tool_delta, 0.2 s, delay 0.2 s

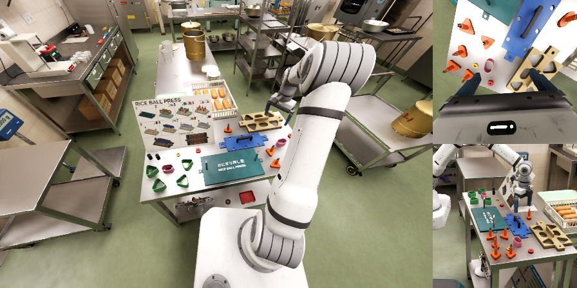R 322 536 608, 0 100 0, -71 0 71, 110. Camera 735, 0 78 62, 100 0 0

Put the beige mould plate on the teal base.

R434568555499499536500
